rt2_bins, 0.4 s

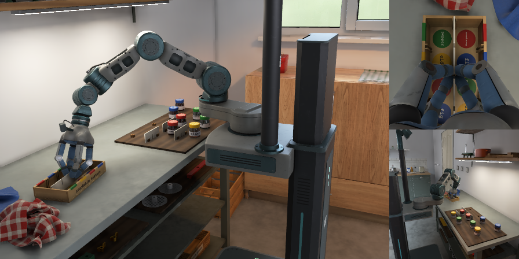R 531 408 41, -7 49 -87, 81 -48 -34, 7, tips 0 -13 157, 14 0 157, 0 13 157, -13 0 157. Base. Camera -393 1319 592, 43 -84 -32, -90 -44 -3

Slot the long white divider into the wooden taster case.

0 128 128 128 128 128 128 219 128 123 129 133 128 128 128 133 128 124 128 129 128 128 128
